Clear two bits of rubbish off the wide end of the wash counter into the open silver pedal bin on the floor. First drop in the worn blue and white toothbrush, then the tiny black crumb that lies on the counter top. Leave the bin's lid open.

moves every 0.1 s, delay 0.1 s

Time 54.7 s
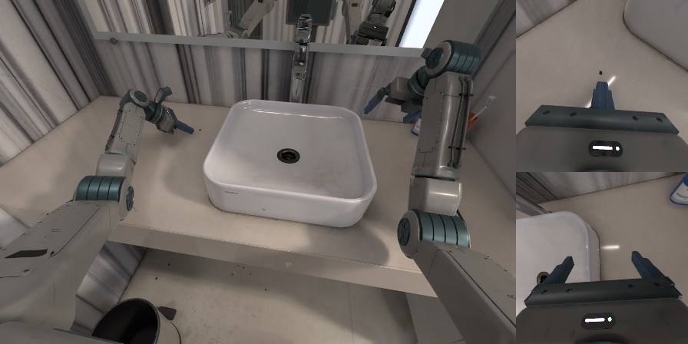C545 R590593401490587548598518488110e582604308 L432631436563571532546500411000e412601329 E510545

L501488499
L501479499
L500474498
L500475498
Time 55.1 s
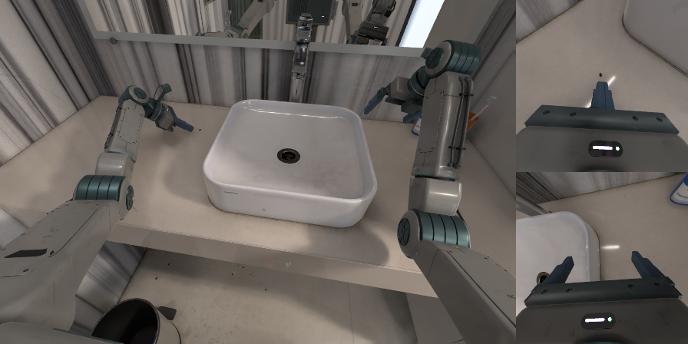C545 R590593400490587548598518488110e582604307 L433628436563571532546500411000e412601329 E510545

L500480499
L500487499
hold
hold
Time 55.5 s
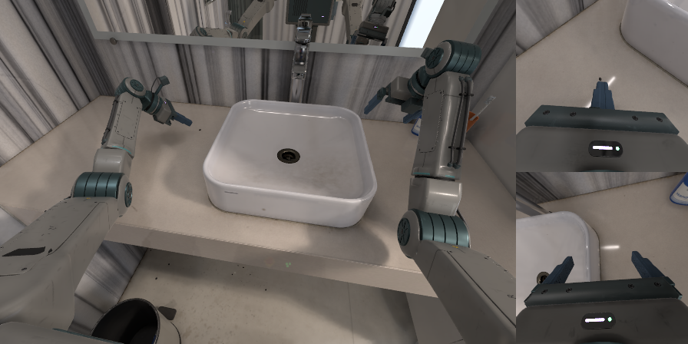C545 R590593400490587548598518488110e582604308 L432622436563571532546500411000e411599330 E510545

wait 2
L501498498500500500540
L501499499500500500540
L501499499500500500540
L501499499500500500540
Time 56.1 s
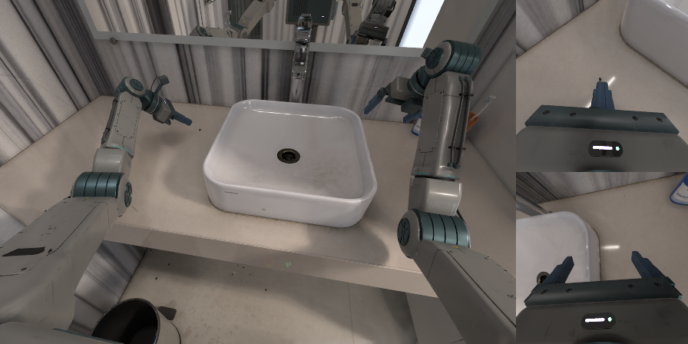C545 R590593400490587548598518488110e582604308 L432622436563571532546500411000e411599330 E510545

L500498498501500500534
hold
L500498498
hold
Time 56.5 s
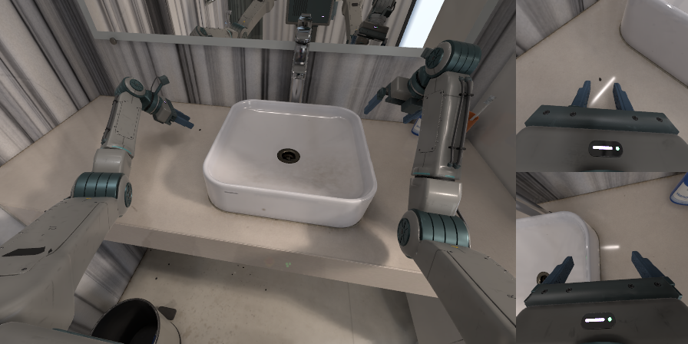C545 R590593400490587548598518488110e582604307 L432622436563571533546500411042e411600330 E510545

hold
L509503505
L517508510499500500500
L520509511
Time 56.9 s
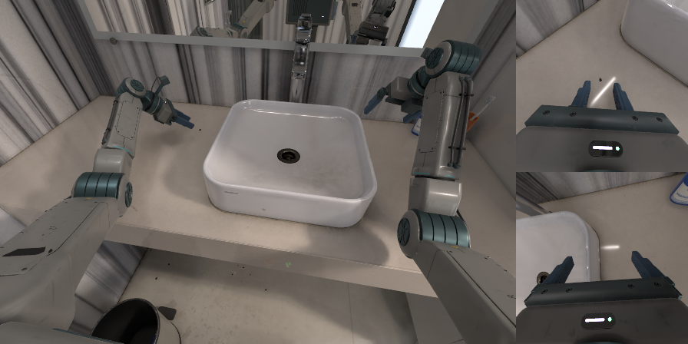C545 R590593400490587548598518488110e582604308 L434623437563571533546501411042e412599330 E510545

L517507509
L510504505500499500500
hold
hold
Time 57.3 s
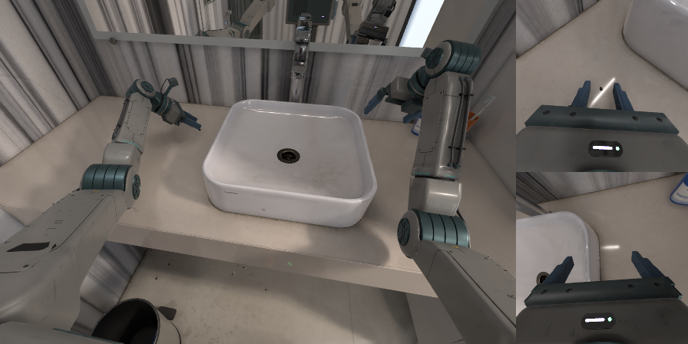C545 R590593400490587548598518488110e582604307 L438626440563571532546500411042e416596333 E510545

hold
hold
L502504500
L503509500500500500497
L504512500
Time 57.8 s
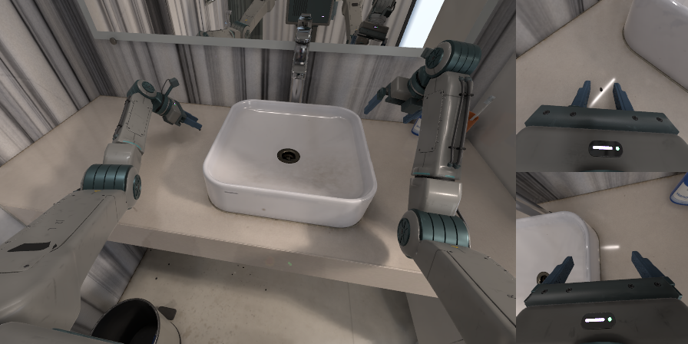C545 R590593400490587548598518488110e582604308 L439626440563571533546500411042e416596333 E510545

L503511500
L502508499501500501500
L501505499501500501497
hold
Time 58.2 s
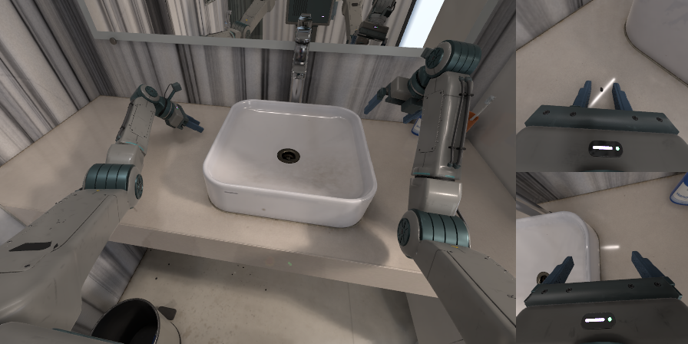C545 R590593400490587548598518488110e582604307 L440630441563571532546500411039e417596333 E510545

L501500499500500500497
hold
L501499498500500500497
hold
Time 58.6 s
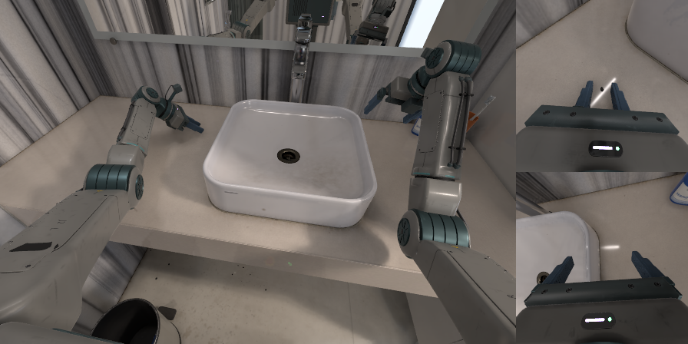C545 R590593400490587548598518488110e582604308 L440631441562571533546500411033e418596333 E510545

L500499498500500500497
hold
L500499499500500500497
hold
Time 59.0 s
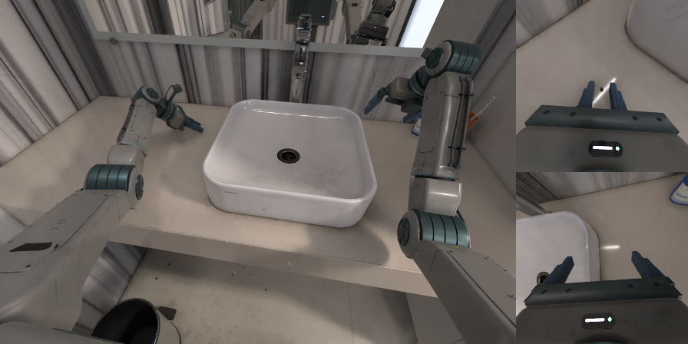C545 R590593400490587548598518488110e582604308 L440631441563571533546500411027e418596333 E510545

L500499499500500500497
hold
L500499498500500500497
hold
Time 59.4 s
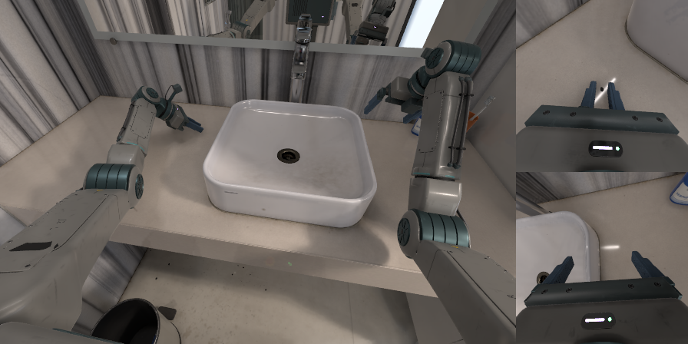C545 R590593401490587548598518488110e582604308 L440631441563571533546500411021e418596333 E510545

L501499498500500500497
hold
L501499498500500500497
hold
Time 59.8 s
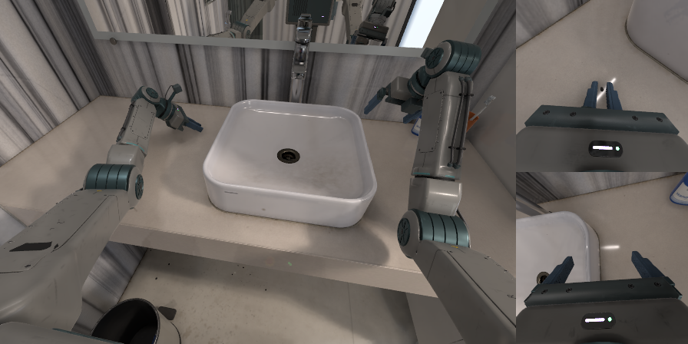C545 R590593400490587548598518488110e582604308 L440631441563571533546500411015e418596333 E510545

L501499498500500500497
hold
L500499499500500500497
hold
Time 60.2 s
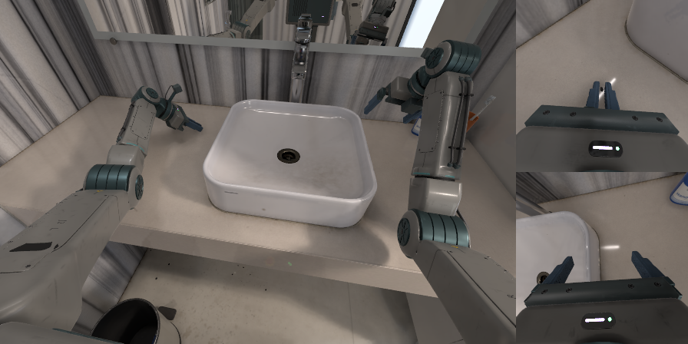C545 R590593400490587548598518488110e582604308 L440631441563571533546500411009e418597333 E510545

L500498499500500500497
L501493499
L501487499
L501479499
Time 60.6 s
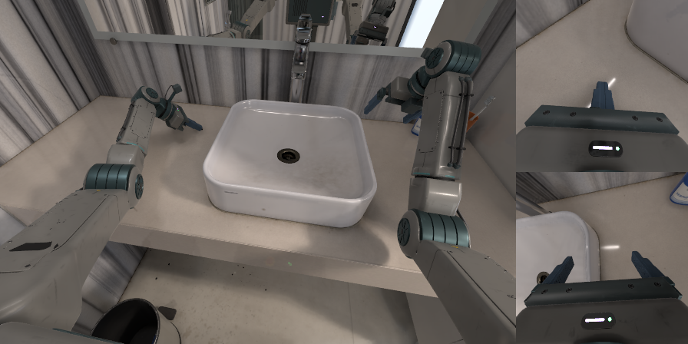C545 R590593400490587548598518488110e582604308 L440631441563571532546500411000e418596333 E510545

L500474498
L500475498
L500481498
L500488499
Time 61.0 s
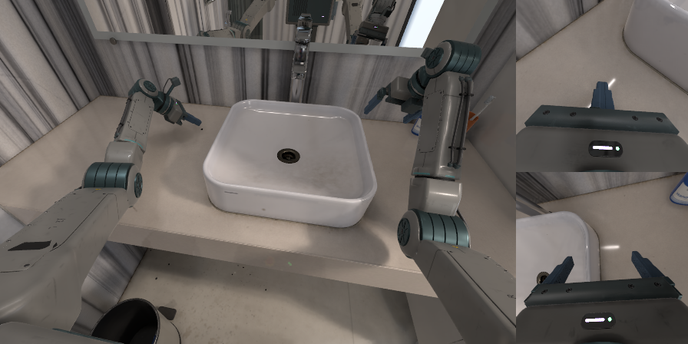C545 R590593400490587548598518488110e582604308 L440625441563571533546500411000e417595333 E510545

hold
hold
hold
hold
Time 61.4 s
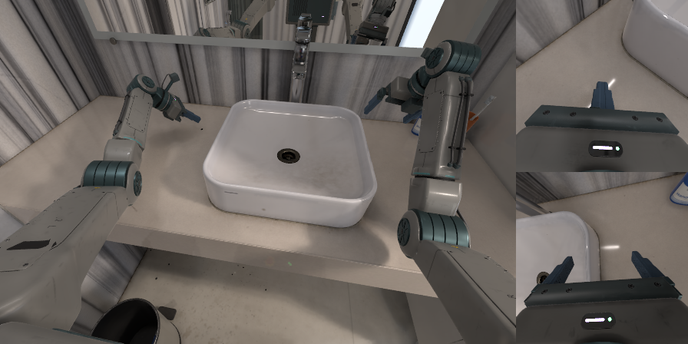C545 R590593400490587548598518488110e582604307 L440622441563571533546500411000e417594334 E510545

L501498498500500500540
L501498498500500500540
L501498498500500500540
L500498498500500500540
L500498498501500500523
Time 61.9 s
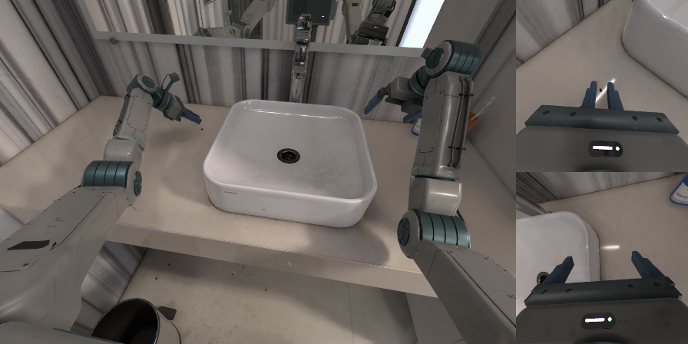C545 R590593400490587548598518488110e582604307 L440622441563571532546500411029e417594334 E510545

hold
hold
hold
L503508500
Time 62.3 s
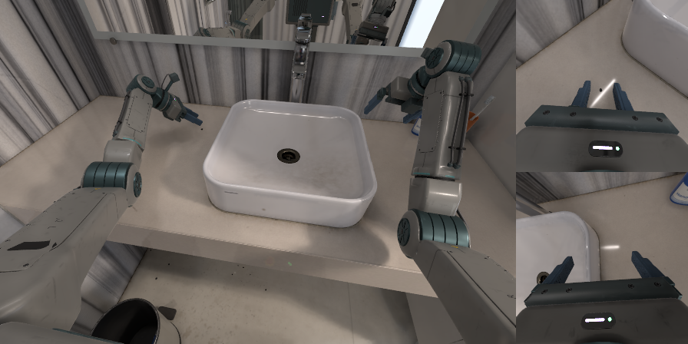C545 R590593400490587548598518488110e582604307 L440622441563570533546500411042e417595333 E510545

L505518501499500501497
L506523501
L505520501
L503515500
